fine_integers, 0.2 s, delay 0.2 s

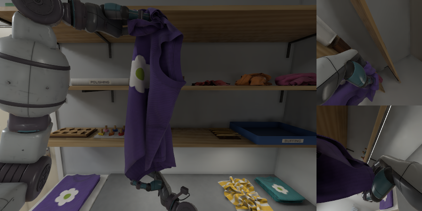R 697 99 1147, 1 97 23, 100 -1 0, 58, tips 22 18 153, 30 96 155, 6 97 154. L 593 36 1755, -1 -100 0, -100 1 1, 0, tips 24 -46 154, 30 -65 156, 11 -61 155. Base. Head 0 9. Camera 176 0 1557, 99 0 -15, 0 -100 0
69727,9889,114651,-10442,-10318,-13138,5838,2173,1783,15317,2957,9624,15463,612,9699,15411,59308,3634,175472,12024,-12088,11916,0,2371,-4607,15408,3022,-6528,15560,1058,-6109,15515,0,0,0,0,1519

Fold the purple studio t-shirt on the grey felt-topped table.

69714,9884,114663,-10440,-10318,-13139,4563,2179,2416,15318,2954,8806,15464,615,9053,15408,59284,3627,175501,12019,-12095,11925,0,2625,-8752,13405,2825,-3641,14152,657,-4809,14746,-1,16,1,0,1547
